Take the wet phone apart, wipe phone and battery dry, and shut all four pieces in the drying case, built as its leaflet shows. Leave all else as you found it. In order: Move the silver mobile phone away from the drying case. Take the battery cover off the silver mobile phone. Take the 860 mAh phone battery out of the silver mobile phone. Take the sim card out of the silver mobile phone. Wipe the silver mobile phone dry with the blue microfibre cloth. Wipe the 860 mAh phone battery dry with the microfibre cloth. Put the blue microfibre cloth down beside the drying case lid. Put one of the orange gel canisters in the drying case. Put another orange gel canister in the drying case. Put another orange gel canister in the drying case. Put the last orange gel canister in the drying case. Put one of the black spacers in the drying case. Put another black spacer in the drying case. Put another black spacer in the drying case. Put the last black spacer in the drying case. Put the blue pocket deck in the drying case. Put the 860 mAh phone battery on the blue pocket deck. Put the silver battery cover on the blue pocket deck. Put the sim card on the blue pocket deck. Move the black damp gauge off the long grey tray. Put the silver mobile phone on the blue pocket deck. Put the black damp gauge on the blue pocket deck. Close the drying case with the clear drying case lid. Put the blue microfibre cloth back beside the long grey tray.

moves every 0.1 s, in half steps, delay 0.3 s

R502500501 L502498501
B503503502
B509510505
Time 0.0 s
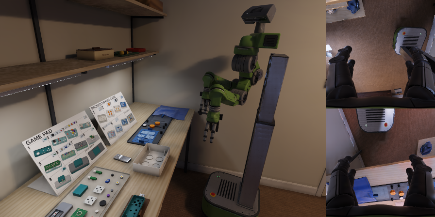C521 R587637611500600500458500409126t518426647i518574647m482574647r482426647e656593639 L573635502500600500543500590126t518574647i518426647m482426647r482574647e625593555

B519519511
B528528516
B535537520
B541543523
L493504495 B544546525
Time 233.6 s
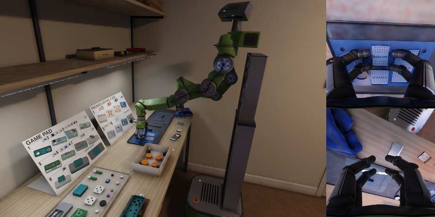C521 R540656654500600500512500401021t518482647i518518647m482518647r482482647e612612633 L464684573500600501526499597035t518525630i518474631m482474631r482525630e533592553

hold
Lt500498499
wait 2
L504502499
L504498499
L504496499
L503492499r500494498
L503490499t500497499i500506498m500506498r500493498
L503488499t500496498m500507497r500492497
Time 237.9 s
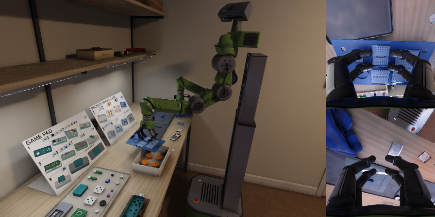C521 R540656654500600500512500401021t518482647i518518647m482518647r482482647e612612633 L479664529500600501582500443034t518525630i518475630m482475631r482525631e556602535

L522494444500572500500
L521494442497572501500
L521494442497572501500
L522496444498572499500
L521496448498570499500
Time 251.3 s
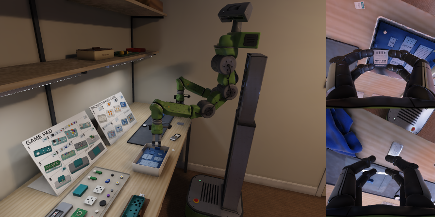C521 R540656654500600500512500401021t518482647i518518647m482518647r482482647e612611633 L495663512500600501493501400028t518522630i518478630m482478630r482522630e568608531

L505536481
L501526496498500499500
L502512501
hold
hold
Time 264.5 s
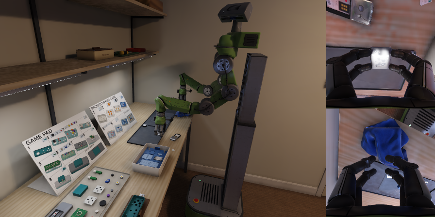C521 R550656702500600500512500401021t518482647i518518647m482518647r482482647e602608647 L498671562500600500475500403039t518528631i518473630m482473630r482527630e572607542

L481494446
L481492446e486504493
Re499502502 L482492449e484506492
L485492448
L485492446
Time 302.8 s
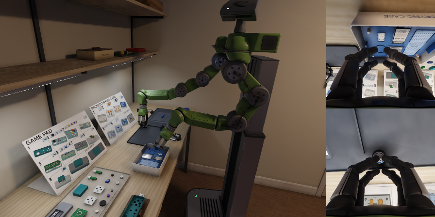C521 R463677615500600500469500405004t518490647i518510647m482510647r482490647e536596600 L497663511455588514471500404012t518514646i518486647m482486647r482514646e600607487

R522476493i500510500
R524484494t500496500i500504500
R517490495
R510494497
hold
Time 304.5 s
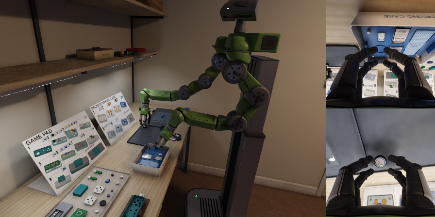C521 R467676615501600500458500409034t518475647i518525647m482525647r482475647e541600600 L497663511455588514471500404012t518514646i518486647m482486647r482514646e600607487

hold
hold
R502500501
hold
hold
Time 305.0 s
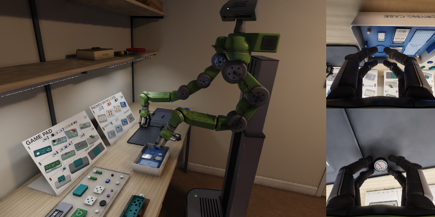C521 R467680615500600500456500410034t518475647i518525647m482525647r482475647e541601600 L497663511455588514471500404012t518514646i518486647m482486647r482514646e600606487

Rt500504500i500497500m500497500r500503500
Rt500509500i500491500m500491500r500508500
Rt500506500i500493500m500494500r500506500
Rt500505498i500492498m500492498r500507498
Rt500510496i500485495m500485495r500514495
Rt500514494i500480492m500479492r500520492
Rm500483493
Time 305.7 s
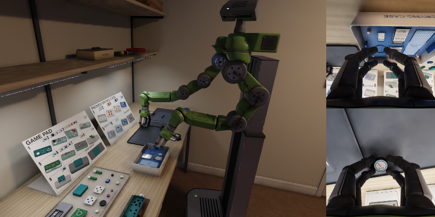C521 R467680615500600500456500410021t518482647i518519647m482519647r482481647e541601600 L497663511455588514471500404012t518514646i518486647m482486647r482514646e600607487

Rr500515494
Rm500486494
Rt500509497
hold
R501494496500498500500 L498498495
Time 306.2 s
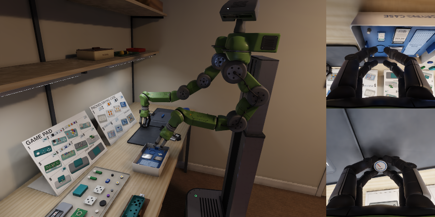C521 R467680615500600500456500410009t519488644i518513645m482512645r482487644e541601600 L497663511455588514471500404012t518514646i518486647m482486647r482514646e600607487

R506484477500488500500 L481496476499500496500
R511474453500476500500 L461492454496500488500
R519472418500460500500 L447488434494498481500
R524474392500444500500 L444486420494500476500
R527478378501436498500 L453484407492500474500
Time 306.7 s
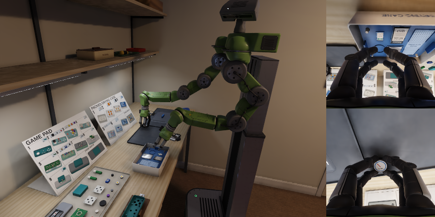C521 R467678612500600500462500408008t519488645i518513645m482512645r482487645e543602598 L494663508457590513471500404012t518514646i518486647m482486647r482514646e595607489

R526478373499436497500 L469482402491500471500
R528478374499436497500 L497482401489498471500
R530478377498436499500 L522482404489500471500
R528478376498434499500 L539486416491500473500
R527476378498436499500 L543486433491500478500
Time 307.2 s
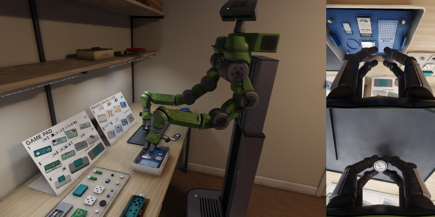C521 R473672583500600500512500401008t520488645i518513645m482512645r482487645e551607585 L483659485479597508471501404012t518514646i518486647m482486647r482514646e572603488

R527476378498436499500 L538492454493500485500
R526478380498436499500i501486494m501486494r501515494 L525494471495500490500
R526478380498436499500 L515498488
R526478380498436499500i501486494m501486494r501515494
R526478380500436500500t498508497i501486494m501486494r501515494
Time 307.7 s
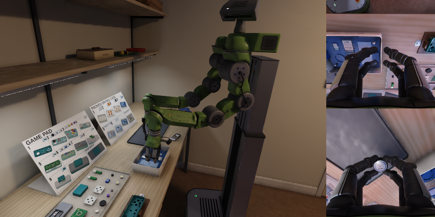C521 R480666550500600500566500425008t520488645i518513645m482512645r482487645e554606573 L492656466498600501471501404012t518514646i518486647m482486647r482514646e568599485

R526480386500440500500i501486494m501486494r501515494
R521494412498454499500t498508496i501486494m501486494r501515493
R514512443498470499500i501486494m501486494r501515493
R507520475498486499500t499509496i501486494m501486494r501515493
R505520493i502486494m502486494r502515494
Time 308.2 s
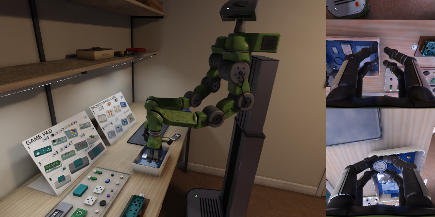C521 R486661519500600501596500472009t519488645i518513645m482512645r482487645e552600559 L493656465499600501471500404012t518514646i518486647m482486647r482514646e568599485

R501512503497500501500i502486494m502486494r502515494 L501498503
Ri502486494m502486494r502515494
Ri502486494m502486494r502515493
Ri502486494m502486494r502515493
Ri502486494m502486494r502515493
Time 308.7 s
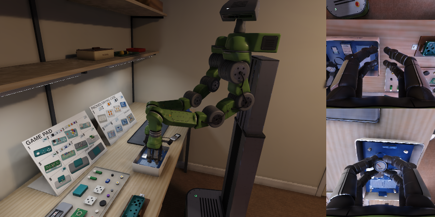C521 R487666514500600500598500481009t519488645i518513645m482512645r482487645e551599557 L493656466499600501471500404012t518514646i518486647m482486647r482514646e568599485

Ri502486494m502486494r502515494
R502498505i502486494m502486494r502515494
Ri502486494m502486494r502515494 L503496503
R502498505i502486494m502486494r502515493
Ri502486494m502486493r502516493 L503498503
Ri502486494m502486493r502516493
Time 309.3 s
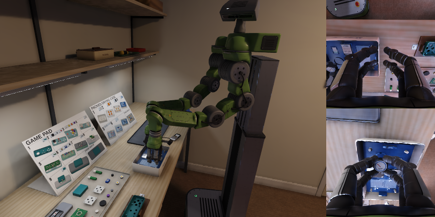C521 R487666514500600500598500481009t519488645i518513645m482512645r482487645e551600557 L493656465499600501471500404012t518514646i518486647m482486647r482514646e568599485

Ri502486494m502486493r502515493
Ri502486494m502486494r502515493
Ri502486494m502486494r502515493
Ri502486494m502486494r502515493
Ri502486494m502486494r502515493
Rt498508496i502486494m502486493r502515493
Ri502486494m502486493r502515493
Ri502486494m502486494r502515493
R502510501i503486494m503486494r502515493
R503528497i503486494m503486494r503515493
R503536497i503486494m503486494r503515493
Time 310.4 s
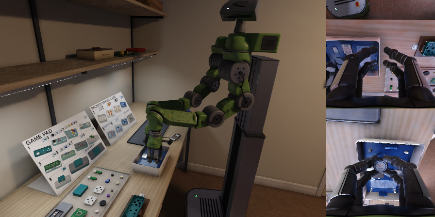C521 R487666514500600500598500481009t519488645i518513645m482513645r482487645e551600557 L493656466499600501471500404012t518514646i518486647m482486647r482514646e568599485

R503530497i503486494m503486494r503515493
R504520501i503486494m503486494r503515493
R504510501i503486494m503486494r503515493
R503504503i503486494m503486494r503515493
Ri503486494m503486494r503515493
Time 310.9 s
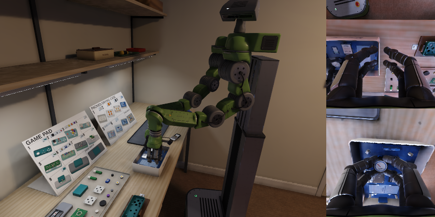C521 R488673513501600500598500481009t519488645i518513645m482513645r482487645e551600557 L493656466499600501471500404012t518514646i518486647m482486647r482514646e568599485

R501502503i503486494m503486494r503515493
Ri503486494m503486494r503515493
Ri503486494m503486494r503515493
Rt499504498i501493497m501493497r501508497 Lt500506500i500494500m500494500r500506500
R503500503t500501500i500499500m500499500r500501500 Lt500512500i500489500m500488500r500511500
Rt500499500i500501500m500501500r500499500 Lt500516500i500484500m500483500r500516500
Rt500498500i500502500m500502500r500498500 Lt500517500i500482500m500481500r500518500
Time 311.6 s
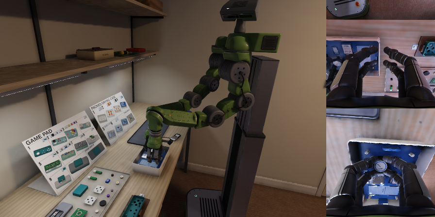C521 R487673513500600500598500481009t519488645i518513645m482513645r482487645e551600557 L493656466499600501471500404013t518514646i518486647m482486647r482514646e568599485

Rt500498500i500502500m500502500r500498500 Lt500512500
Ri500502500m500502500r500498500
R503486503t499498500i500502500m500502500 L501496515499492497500m500497500
R502458505i500502500m500502500r500498500 L501490539498478495500
R506440525 L503492569497462490500
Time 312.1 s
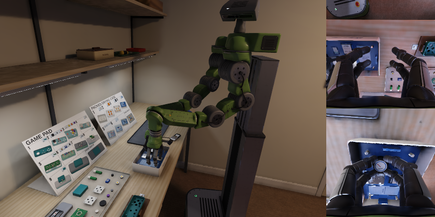C521 R488673513500600500598500481013t519486645i518515645m482514645r482485645e551600557 L493656466499600501471500404054t518536646i518465647m482465647r482535646e568599485

R515444565 L503500597499446485500
R522462599 L507508617500438483500
R525478620i500499500m500499500r500501500 L510510625502438484500
R527490625 L519512624503444486500
R527492627 L527512620507450488500
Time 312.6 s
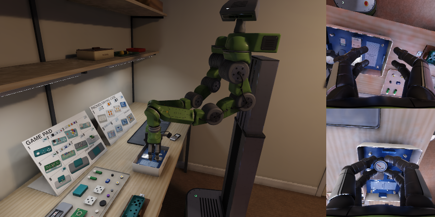C521 R489663522500600500598500481017t518484645i518517645m482517645r482483645e557604565 L493656482508600500502500400057t518537646i518464646m482463647r482536646e565594489

R525492624 L538512618508458490500
R525494624 L546510614507464492500e517504519
R527494625 L550512614506470494500e521516518
R527492627 L552512615506472494500
R527494627t501501500 L552512615506472494500
